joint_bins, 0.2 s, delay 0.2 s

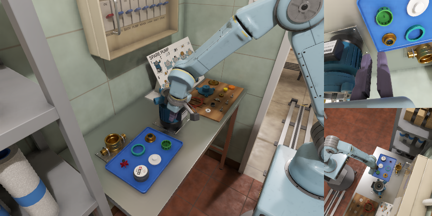R joints -16 27 0 110 -15 37 12, 549 130 160, 21 1 -98, 0 100 1, 10. Torso joints 501. Camera 225 606 625, 50 -64 -59, -80 -60 -3

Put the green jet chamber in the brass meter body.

123 144 125 128 132 109 138 35 128
